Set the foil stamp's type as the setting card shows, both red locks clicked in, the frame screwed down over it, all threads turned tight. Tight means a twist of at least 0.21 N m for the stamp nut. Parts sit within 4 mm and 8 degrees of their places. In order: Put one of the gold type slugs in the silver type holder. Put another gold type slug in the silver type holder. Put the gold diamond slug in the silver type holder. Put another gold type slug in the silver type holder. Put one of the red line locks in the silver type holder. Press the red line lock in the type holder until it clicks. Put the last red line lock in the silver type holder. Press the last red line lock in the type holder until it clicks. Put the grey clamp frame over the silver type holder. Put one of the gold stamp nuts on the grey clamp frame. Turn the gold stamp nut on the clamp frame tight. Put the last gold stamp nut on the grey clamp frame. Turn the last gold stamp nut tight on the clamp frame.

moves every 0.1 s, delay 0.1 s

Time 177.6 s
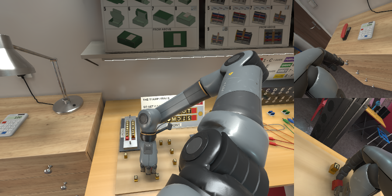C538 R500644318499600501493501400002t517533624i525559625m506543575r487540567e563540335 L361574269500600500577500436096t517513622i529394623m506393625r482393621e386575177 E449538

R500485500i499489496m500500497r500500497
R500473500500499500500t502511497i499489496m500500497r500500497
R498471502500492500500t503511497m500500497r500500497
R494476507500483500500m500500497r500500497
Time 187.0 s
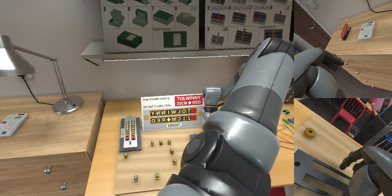C538 R579643357501600502495502400044t517505624i527588625m506543575r487540566e571529326 L361574269500600500577500436096t517513622i529394623m506393625r482393621e386576177 E449538

R500504499
hold
hold
hold
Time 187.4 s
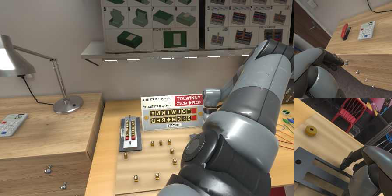C538 R579644357501600502495502400044t517505624i527588625m506543575r487540566e570530326 L361574269500600500577500436096t517513622i529394623m506393625r482393621e386576177 E449538

Rt500504500i499495500
hold
Ri499495500
Rt500503500i499495500
Ri499495500
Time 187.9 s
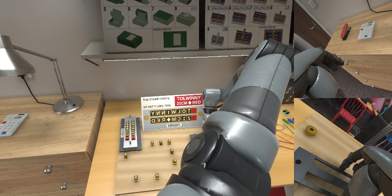C538 R579644357501600502495502400039t517508624i527583625m506543575r487540566e570530326 L361574269500600500577500436096t517513622i529394623m506393625r482393621e386576177 E449538

Rt500502500i499495500
Rt500498500i500499500
Rt500505500i499493499m500500499
Rt501513499i499487498m500500497r500500497
Rt501519498i498481497
Rm500500497r500500497
Rt502519498i499480496m500500497r500500497
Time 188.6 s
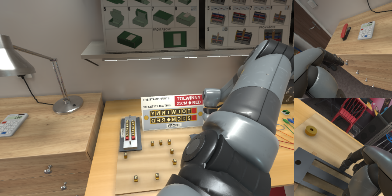C538 R579644357501600502495502400034t516511624i526579625m506543572r487540564e570530326 L361574269500600500577500436096t517513622i529394623m506393625r482393621e386576177 E449538

Rm500500497r500500497
Rm500500497r500500497
Rm500500497r500500497
R500497500
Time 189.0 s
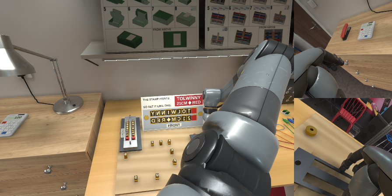C538 R579644357501600502494502400034t516511624i526578625m506544569r487540561e570530326 L361574269500600500577500436096t517513622i529394623m506393625r482393621e386576177 E449538

R500493500m500500497r500501498
R500486500
R500479500
R498472498500503500500m500501498r500501499
